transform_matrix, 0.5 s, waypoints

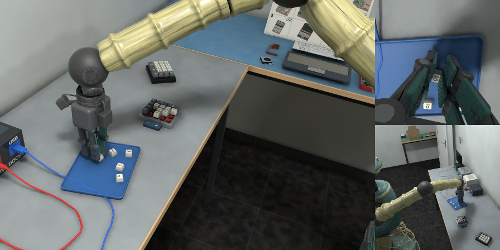R 842 54 36, 0 1 -100, 3 -100 -1, 14. Camera 339 600 670, 34 -73 -60, -87 -48 10
matrix: 1.000 0.026 -0.002 0.842 0.026 -1.000 0.005 0.054 -0.002 -0.005 -1.000 0.036; gripper: 0.014

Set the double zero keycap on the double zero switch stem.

matrix: 0.914 0.406 0.000 0.825 0.406 -0.914 0.005 -0.002 0.002 -0.005 -1.000 0.069; gripper: 0.010
